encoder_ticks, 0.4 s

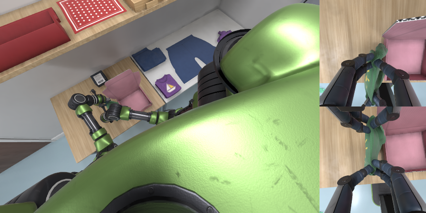R joints -50 3 100 11 -59 128, 435 151 1003, 42 0 -91, 0 -100 0, 0, tips 0 -7 144, 12 6 148, -12 7 148. L joints 1 6 99 40 -96 88, 540 152 1003, 21 0 -98, -8 -100 -2, 0, tips 0 11 146, 12 -5 147, -12 -3 148. Torso joints 793. Base. Camera 75 -37 1770, 26 -17 -95, -56 -83 0
1482,2086,3186,2176,1380,3509,0,0,-7,144,12,6,148,-12,7,148,2058,2118,3179,2506,952,3048,0,0,11,146,12,-5,147,-12,-3,148,793,0,0,2048

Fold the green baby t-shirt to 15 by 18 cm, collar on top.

1485,2078,3196,2180,1378,3506,0,0,16,131,12,-16,136,-12,-15,135,2050,2118,3182,2503,955,3054,0,0,-17,130,12,16,136,-12,19,135,793,0,3,2049
